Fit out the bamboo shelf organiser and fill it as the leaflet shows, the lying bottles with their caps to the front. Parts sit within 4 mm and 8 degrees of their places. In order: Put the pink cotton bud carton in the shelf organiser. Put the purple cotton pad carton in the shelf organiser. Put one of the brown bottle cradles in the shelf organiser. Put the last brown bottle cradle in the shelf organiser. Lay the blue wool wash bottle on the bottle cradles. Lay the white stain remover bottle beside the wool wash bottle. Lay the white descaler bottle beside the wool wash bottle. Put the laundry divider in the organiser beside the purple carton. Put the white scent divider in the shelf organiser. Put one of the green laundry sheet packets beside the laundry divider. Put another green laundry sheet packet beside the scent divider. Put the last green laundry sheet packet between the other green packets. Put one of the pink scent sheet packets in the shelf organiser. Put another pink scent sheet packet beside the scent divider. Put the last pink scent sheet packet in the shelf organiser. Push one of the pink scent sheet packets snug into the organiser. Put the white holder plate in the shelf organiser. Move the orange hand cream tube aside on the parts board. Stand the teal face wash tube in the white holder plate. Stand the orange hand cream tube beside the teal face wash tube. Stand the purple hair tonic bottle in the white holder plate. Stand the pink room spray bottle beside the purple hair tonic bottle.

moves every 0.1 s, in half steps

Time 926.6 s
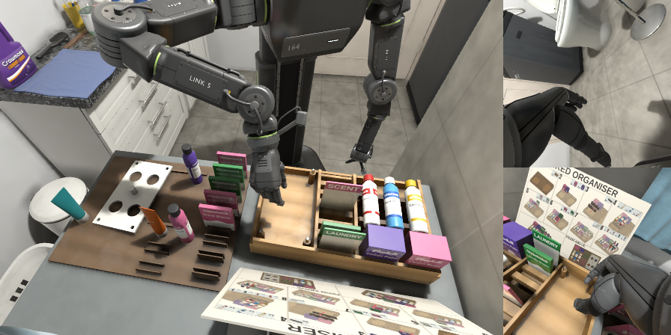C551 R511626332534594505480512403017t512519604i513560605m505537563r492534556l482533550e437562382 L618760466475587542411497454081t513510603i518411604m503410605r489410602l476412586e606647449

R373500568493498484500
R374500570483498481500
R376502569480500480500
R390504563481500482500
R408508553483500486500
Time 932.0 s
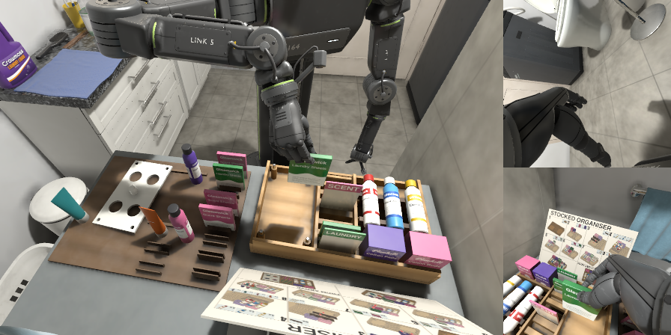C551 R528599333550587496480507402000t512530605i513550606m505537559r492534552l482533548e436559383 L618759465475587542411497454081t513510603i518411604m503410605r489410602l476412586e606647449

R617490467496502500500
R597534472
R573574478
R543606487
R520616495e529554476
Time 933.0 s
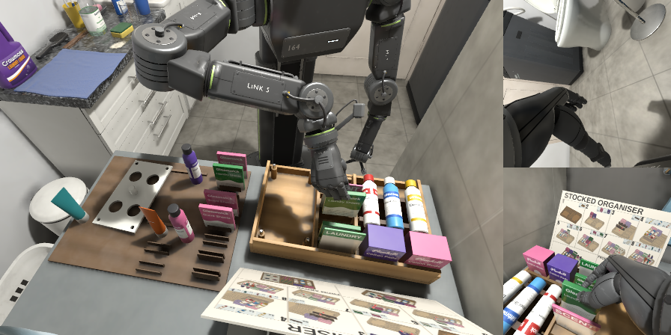C551 R546623328550587494479505402000t512530605i513550606m505537559r492534552l482533548e457566368 L618760465475587542411497454081t513510603i518411604m503410605r489410602l476412586e607647449

hold
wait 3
R498498501
hold
hold
R499498503499502503500
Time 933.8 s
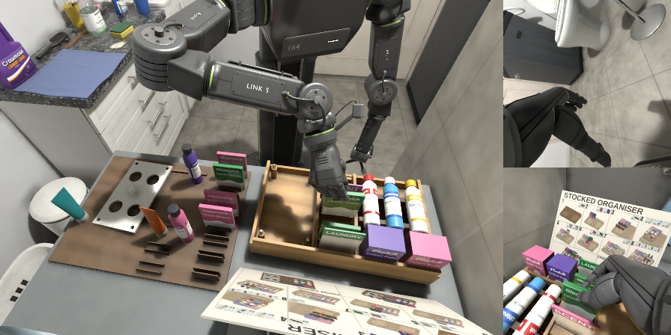C551 R546623328550587494479505402000t512530605i513550606m505537559r492534552l482533548e457566368 L618760465475587542411497454081t513510603i518411604m503410605r489410602l476412586e607647449

hold
R499498503502504504500
R498500501502504504500
R498508501
R499518503
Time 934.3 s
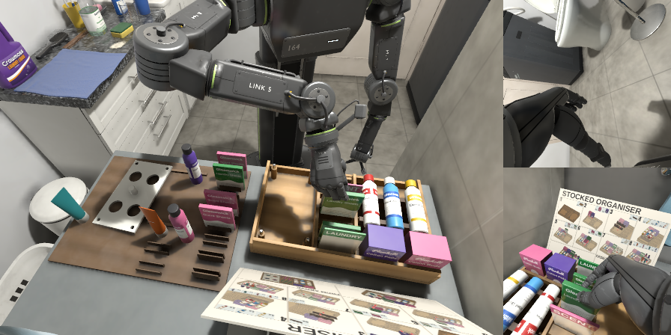C551 R546623328547588493477505403000t512530605i513550606m505537559r492534552l482533548e458566367 L618760465475587542411497454081t513510603i518411604m503410605r489410602l476412586e607647449

R499524503
R499526503
R501526502
R501524502
R501516502
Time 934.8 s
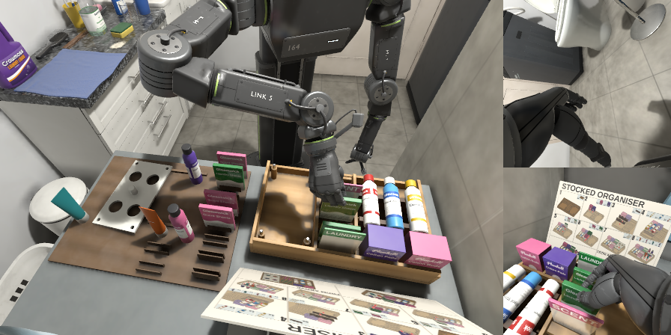C551 R546629328547588493477505403000t512530605i513550606m505537559r492534552l482533548e459570367 L618760465475587542411497454081t513510603i518411604m503410605r489410602l476412586e607647449

hold
hold
hold
R498502501506500499500
R500506500512500497500
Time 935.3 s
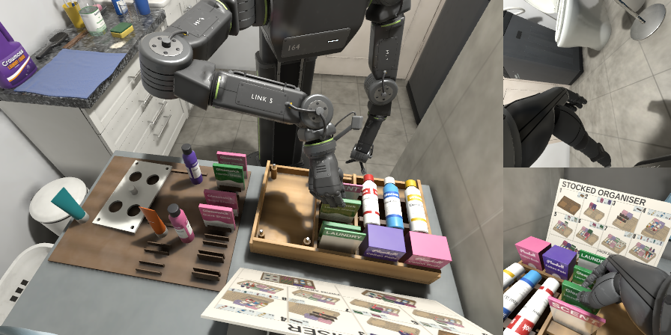C551 R546630328547588494477506403000t512530605i513550606m505537559r492534552l482533548e459570367 L618760465475587542411497454081t513510603i518411604m503410605r489410602l476412586e607647449

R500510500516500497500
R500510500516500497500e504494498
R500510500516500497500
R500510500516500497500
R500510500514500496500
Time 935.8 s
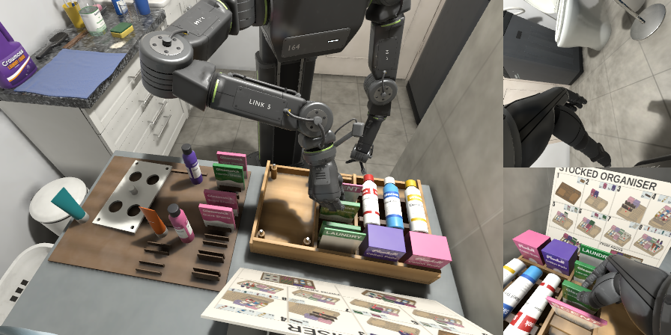C551 R546633327549587505477518404001t512530605i513550606m505537559r492534552l482533548e459570367 L618760465475587542411497454081t513510603i518411604m503410605r489410602l476412586e606647449

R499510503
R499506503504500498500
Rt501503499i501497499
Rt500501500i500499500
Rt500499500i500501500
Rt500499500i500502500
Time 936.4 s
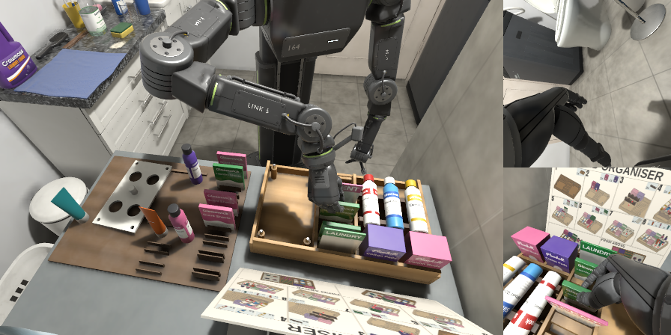C551 R546634328550586508477522405002t512529605i513550606m505537559r492534552l482533548e459570367 L618760465475587542411497454081t513510603i518411604m503410605r489410602l476412586e606647449

Rt500498500i500503500
Rt500498500i499503500
Rt500494500i499506500r500500501
Rt500493500i499506500m500500502l500500501
Rr500500502
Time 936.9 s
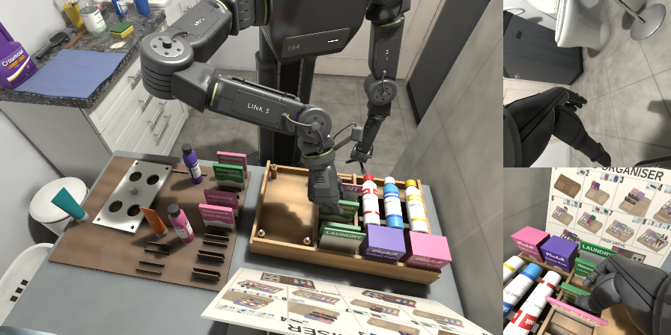C551 R546634328550586508477522405011t512522605i513556605m505537560r492534553l482533548e459570367 L618760465475587542411497454081t513510603i518411604m503410605r489410602l476412586e606647449

Rl500500501
Rm500500501l500500501
Rr500500501
R501496502
R501482502
R501462502t500501500l501500501
R499440503
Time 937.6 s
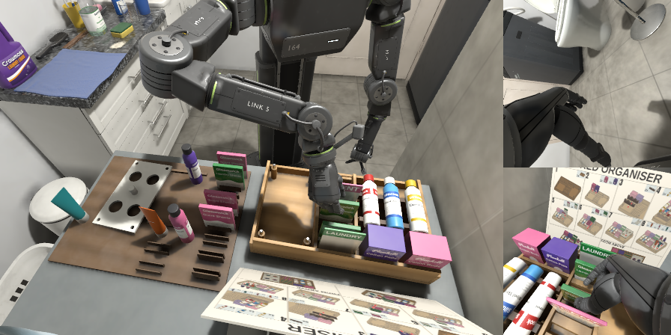C551 R546632328550586508477522405014t512521605i512558606m505537562r492534555l482533549e459569367 L618760465475587542411497454081t513510603i518411604m503410605r489410602l476412586e606647449

R499424503e492460506
R499416503e494456507 Le498500501
R501414502e494458507
R501428502e496466506 Le504500500
R501446502
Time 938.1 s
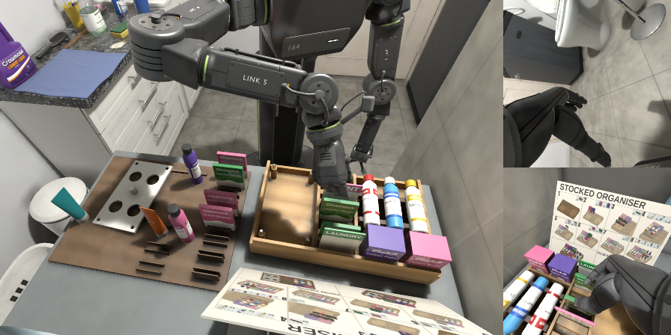C551 R546615328550586508477522405013t512521605i512558606m505537562r492534555l482533550e457561368 L618760465475587542412497453081t513510603i518411604m503410605r489410602l476412586e605647450

R499468503
hold
hold
hold
hold
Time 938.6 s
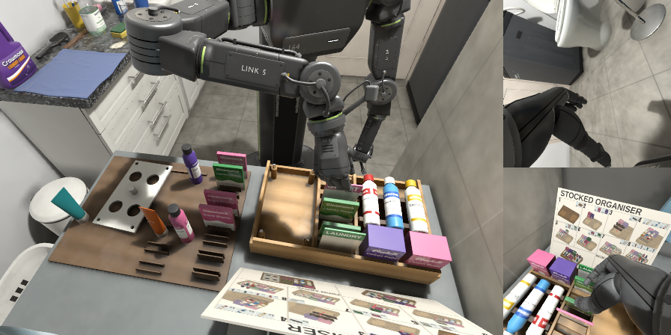C551 R546611328550586508477522405013t512521605i512558606m505537562r492534555l482533550e457559369 L618760465475587542411497454081t513510603i518411604m503410605r489410602l476412586e606647450

B498504500
B494516500
R503498503 B488531501
B483541501
B483541501
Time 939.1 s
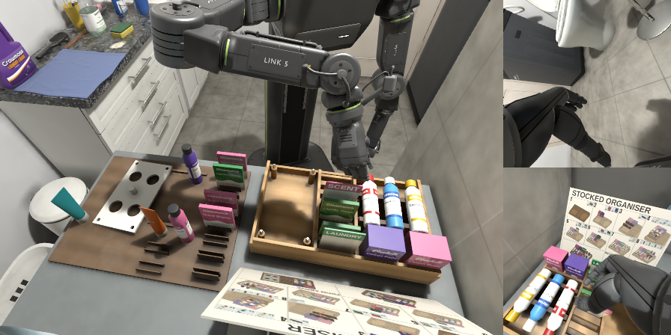C551 R558611336550586508477522405013t512521605i512558606m505537562r492534555l482533550e467559375 L629760474475587542412497453081t513510603i518411604m503410605r489410602l476412586e615647456

B486533501
B493518500
hold
hold
hold
